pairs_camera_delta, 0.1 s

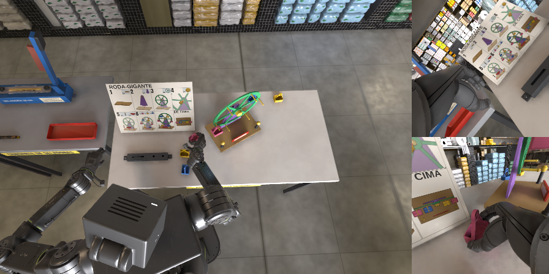R -67 5 1292, -47 -24 85, 76 -61 24, 47, tips 13 9 105, 20 68 106, 5 68 105, -8 33 50, -18 33 45. L -500 99 1101, -6 -2 100, -19 98 1, 28, tips 13 -19 104, 20 -59 105, 5 -60 105, -8 -34 55, -18 -32 50. Base. Camera 1228, 1 -36 -93

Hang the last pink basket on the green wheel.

R: position x=+0 y=-4 z=-9 grip=-15 thumb thumb_x=+1 thumb_y=+13 thumb_z=-1 index index_x=+0 index_y=-6 index_z=-1 middle middle_x=+0 middle_y=-8 middle_z=-1 ring ring_x=+0 ring_y=+1 ring_z=-2 little little_x=+0 little_y=+1 little_z=-2 | L: position x=+0 y=+0 z=+0 rotation rx=+0.0 ry=-0.1 rz=+0.0 grip=-1 thumb thumb_x=+0 thumb_y=+0 thumb_z=+0 index index_x=+0 index_y=+0 index_z=+0 ring ring_x=+0 ring_y=+0 ring_z=+0 little little_x=-1 little_y=+0 little_z=+0 | base forward=+0 left=+0 turn_left=+0.0
